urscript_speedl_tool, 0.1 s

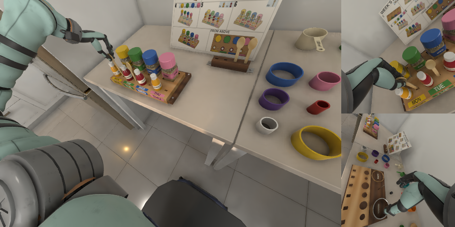R 601 60 -67, 0 100 0, -28 0 96, 64, tips 12 1 105, 18 78 105, 4 78 105. L -292 219 434, 3 100 -1, -41 0 -91, 1, tips 13 -31 105, 17 -44 106, 4 -46 106. Base. Head 33 40. Camera 1151, -17 84 52, 98 20 0

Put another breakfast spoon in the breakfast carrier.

speedl(in_tool([0.000, 0.000, 0.000, 0.00, 0.00, 0.00]), a=5) # right
rq_move(52) # right
set_thumb([0.000, 0.000, 0.000]) # right
set_index([0.000, 0.000, 0.000]) # right
set_middle([0.000, 0.000, 0.000]) # right
speedl(in_tool([-0.002, 0.002, 0.008, -0.05, 0.02, 0.00]), a=5) # left
rq_move(255) # left
set_thumb([0.000, 0.000, 0.000]) # left
set_index([0.000, 0.000, 0.000]) # left
set_middle([0.000, 0.000, 0.000]) # left
set_base([0.000, 0.000, 0.00])
set_head([0.00, 0.00])
